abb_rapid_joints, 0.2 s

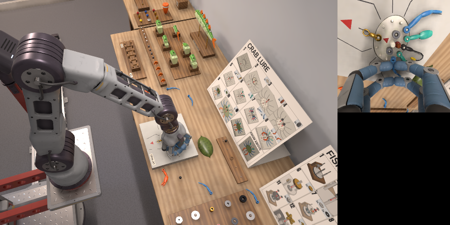R joints 8 9 127 -9 31 -27, 763 -84 23, 21 -11 -97, 89 44 14, 2, tips 18 -9 130, 18 9 130, -18 6 129, -18 -6 129. Torso joints 242. Camera 578 -514 929, 18 55 -82, 95 -30 1
MoveAbsJ [8.2,9.5,127.4,-8.9,30.6,-26.7], vmax, fine, tool0;
g_MoveTo 1.7;
Set_thumb [18.2,-9.1,130.1];
Set_index [18.4,8.6,130.0];
Set_middle [-18.4,6.1,129.4];
Set_ring [-18.4,-6.1,129.5];
Set_torso [242.0];

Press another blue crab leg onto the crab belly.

MoveAbsJ [8.2,10.0,127.7,-9.2,29.8,-26.4], vmax, fine, tool0;
g_MoveTo 0.0;
Set_thumb [18.2,-5.7,128.2];
Set_index [18.4,4.4,127.8];
Set_middle [-18.4,1.9,127.1];
Set_ring [-18.4,-1.9,127.2];
